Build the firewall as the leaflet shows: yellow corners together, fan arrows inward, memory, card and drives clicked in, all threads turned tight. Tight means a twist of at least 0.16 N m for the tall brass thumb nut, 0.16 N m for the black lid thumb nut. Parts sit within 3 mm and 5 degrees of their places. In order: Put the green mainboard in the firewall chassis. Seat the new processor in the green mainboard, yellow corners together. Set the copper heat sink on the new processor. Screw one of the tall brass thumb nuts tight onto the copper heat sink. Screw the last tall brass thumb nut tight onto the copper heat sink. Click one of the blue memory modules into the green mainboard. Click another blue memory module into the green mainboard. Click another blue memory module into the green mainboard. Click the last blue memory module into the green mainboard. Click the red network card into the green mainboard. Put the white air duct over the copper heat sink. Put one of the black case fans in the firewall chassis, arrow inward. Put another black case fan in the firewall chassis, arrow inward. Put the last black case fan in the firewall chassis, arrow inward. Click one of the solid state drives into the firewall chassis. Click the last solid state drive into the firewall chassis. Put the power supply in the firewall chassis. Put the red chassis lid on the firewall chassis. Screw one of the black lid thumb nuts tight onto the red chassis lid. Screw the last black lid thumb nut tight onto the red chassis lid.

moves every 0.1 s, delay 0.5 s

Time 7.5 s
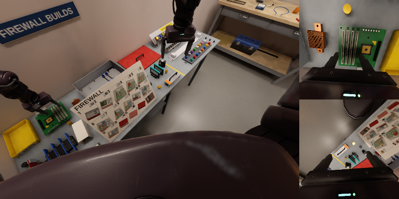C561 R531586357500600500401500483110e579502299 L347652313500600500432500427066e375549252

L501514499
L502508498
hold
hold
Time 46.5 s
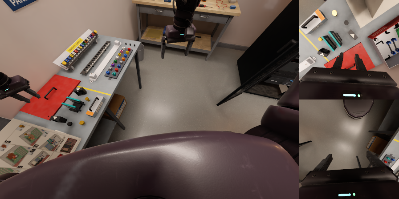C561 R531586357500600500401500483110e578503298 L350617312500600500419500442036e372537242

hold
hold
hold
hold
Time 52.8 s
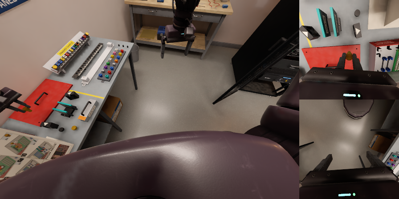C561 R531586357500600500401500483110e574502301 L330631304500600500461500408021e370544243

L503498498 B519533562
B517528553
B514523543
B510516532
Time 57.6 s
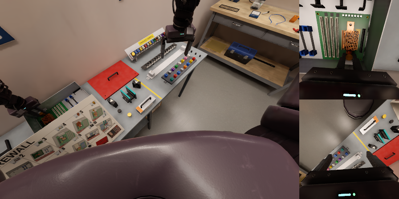C561 R531586357500600500401500483110e579503299 L332653306500600500420500440021e376552253

L502499499500552500500
L502499499500552501500e501501504
L502499499500553500500
L502499499500553500500e502503505
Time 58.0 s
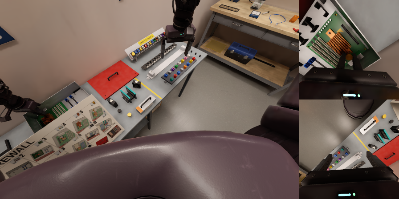C561 R531585357500600500401500483110e579503299 L332653306500600500401500515021e376551253

L502499499500552501500
L502499499500548500500e502503505
L502499499500530500500
hold
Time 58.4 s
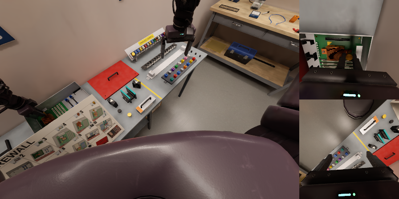C561 R531586357500600500401500483110e579503299 L332654306500600500441500581021e376551253

L502499499500502500500
hold
hold
L502499499500500500510
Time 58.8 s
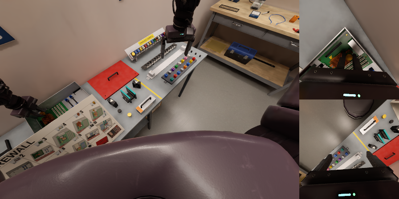C561 R531586357500600500401500483110e579503299 L332653306500600500502500600021e376552253

hold
hold
hold
L501499498500496500500
L501498498500479500500
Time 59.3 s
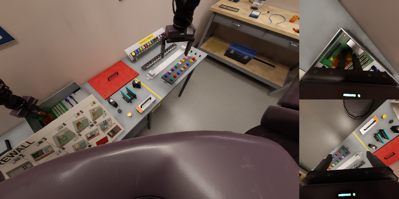C561 R531585357500600500401500483110e579503299 L332653306500600500504500600021e376552253

L501498498500460500500
L501499498500452501500
L501499498500451500500
L502498499500451500500
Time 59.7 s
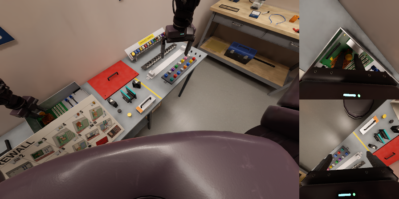C561 R531586357500600500401500483110e579503299 L332654306500600500502500600031e376552253

L502498499500451500500
L502499499500451500500
L501499498500451500500
L502499498500451500500
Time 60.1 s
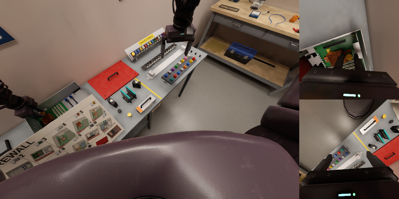C561 R531585357500600500401500483110e579503299 L332654306500600500440500580031e376554252

L502499498501451501500
L502499499501451501500
L502498498500450500500
L502498499500450499500e504503509
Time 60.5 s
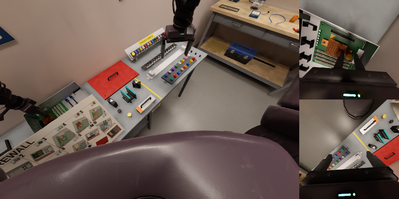C561 R531585357500600500401500483110e579503299 L332654306500600500402500518031e376557252

L502499499500451500500
L502498499500451500500
L502499498501454500500
L502499498501472500500
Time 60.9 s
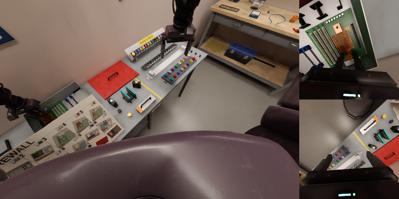C561 R531585357500600500401500483110e579503299 L332654306499600500416500446031e376560251

L502498498500490500500
hold
L502499500500501500479
L502499499
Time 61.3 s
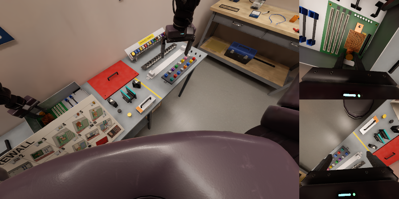C561 R531585357500600500401500483110e579503299 L332653306500600500474500403031e376561251

hold
hold
hold
hold
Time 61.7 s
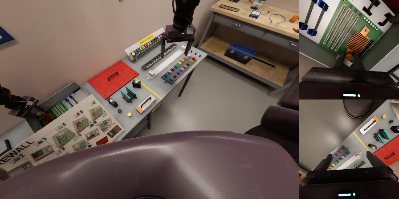C561 R531585357500600500401500483110e579503299 L332653306500600500482500402031e376561252

L502499499500503501500
L502499499500520501500
L502499499500539500500
L502499499500548500500
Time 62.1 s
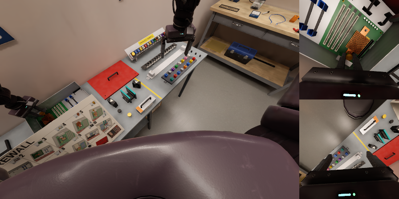C561 R531585357500600500401500483110e579503299 L332653306500600500482500402020e376561251

L502498499500550500500
L502498498500549500500
L502498498500549500500e501494506
L502498498500549500500
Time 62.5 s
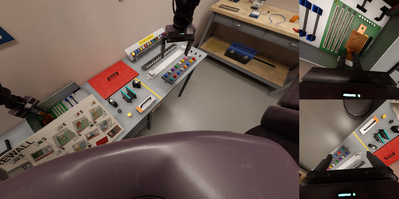C561 R531585357500600500401500483110e579503299 L332653306500600500453500411020e376561251

L502498498500549500500
L502498498500549500500
L502498498500550500500
L502498498500550501500
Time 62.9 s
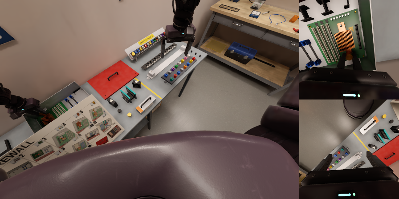C561 R531585357500600500401500483110e579503299 L332653306500600500409500458020e376559251

L502498498500549501500
L501498499499549500500e504494510
L501498499499549501500
L501498499500549501500
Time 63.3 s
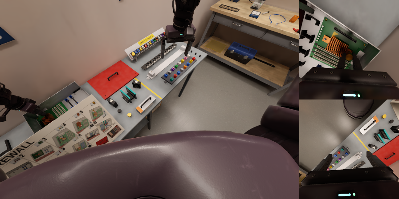C561 R531586357500600500401500483110e579503299 L332654306500600500409500541020e376557251

L501498499500546500500
L501498499500529500500
hold
hold
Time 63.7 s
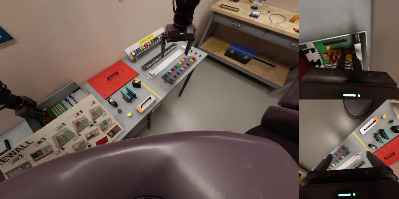C561 R531584357500600500401500483110e579502298 L332652306500600500461500592020e375552252

L501498499500500500500
hold
hold
L501498499500499500511
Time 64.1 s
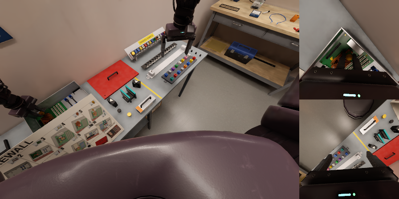C561 R531584357500600500401500483110e578502298 L332652306500600500504500600020e375551252

hold
hold
hold
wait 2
L503499498500497501500
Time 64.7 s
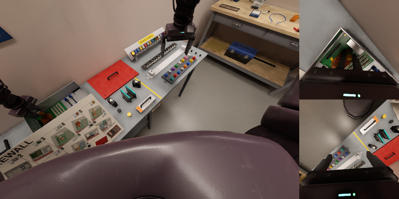C561 R531584357500600500401500483110e578502298 L332652306500600500504500600020e375551252

L503499498500479501500
L501498499500460500500
L501498498501452500500
L502499498500451500500
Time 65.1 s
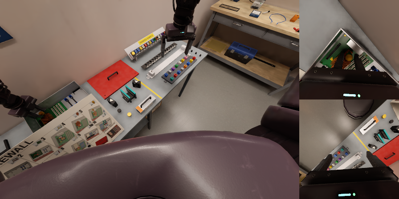C561 R531584357500600500401500483110e579502298 L332652306500600500504500600031e376551253

L501499498500451500500
L502499500500451500500
L502499498500451500500
L502499499501451500500
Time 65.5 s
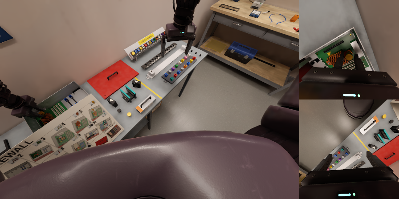C561 R531584357500600500401500483110e578502298 L332652306499600500456499590031e375553251

L501498498501451500500
L502498498500451500500e502503506
L502499499500451500500
L502499500500451500500
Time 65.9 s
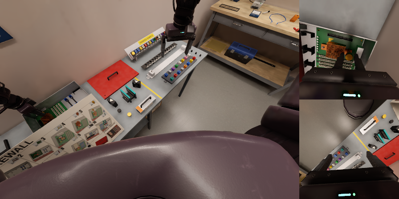C561 R531584357500600500401500483110e579502298 L332652306500600500407500536031e375556251

L502499498500450500500
L502498499500450500500
L502498498501451500500
L502499498501455500500
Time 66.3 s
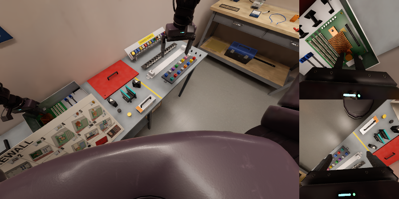C561 R531584357500600500401500483110e579502298 L332652306500600500407500463031e375557251

L502499498500472500500
L502499499500490500500
L502498499
L502498499500500500479
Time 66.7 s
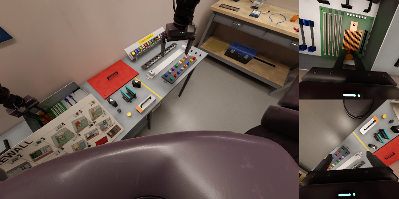C561 R531584357500600500401500483110e579502298 L332652306500600500458500409031e376560250

hold
hold
hold
hold
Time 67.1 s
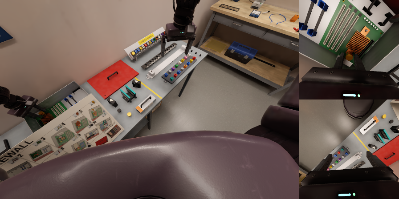C561 R531584357500600500401500483110e579502298 L332652306500600500482500402031e376560250

hold
L502499499500504500500
L502499499500521500500
L502499499500539500500
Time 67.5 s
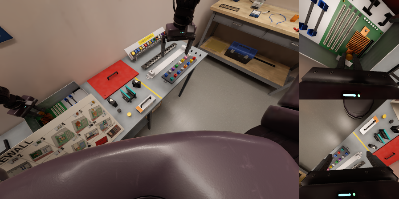C561 R531584357500600500401500483110e579502298 L332652306500600500482500402020e376560251

L502499499500548500500e502494505
L502499499500549500500
L502499499500549500500
L502499499500549500500
L502499499500549500500
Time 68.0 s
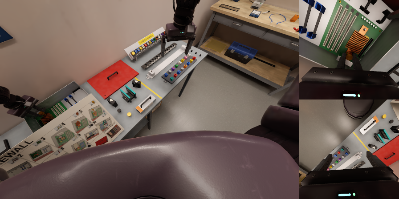C561 R531584357500600500401500483110e578502298 L332652306500600500461500408020e376560251

L502499499500550500500
L502498499500550500500
L502498499500549500500
L502498499500549500500e502493506
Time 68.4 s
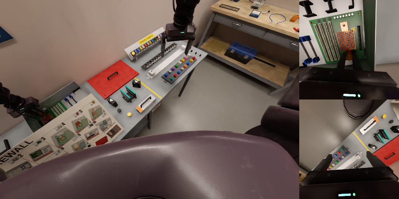C561 R531584357500600500401500483110e578502299 L332652306500600500409500458020e376557251

L502498499500549500500
L502498499500549500500
L502498499500549500500
L502498499500550500500
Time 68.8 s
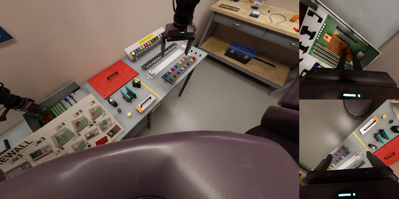C561 R531584357500600500401500483110e578502299 L332652306500600500403500523020e375556251

L502498499500546500500
L502498499500528500500
L502498499500510500500
hold
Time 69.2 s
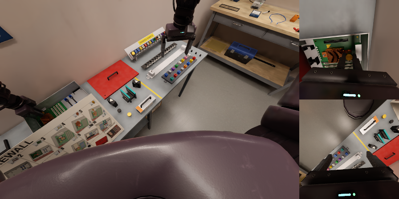C561 R531584357500600500401500483110e579502298 L332652306500600500452500588020e375553252

hold
L502498499500500500511
hold
hold
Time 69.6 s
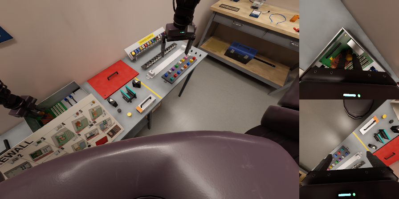C561 R531584357500600500401500483110e579502298 L332652306500600500503500600020e375551252

hold
hold
hold
L501499498500496501500
L501499498500479501500
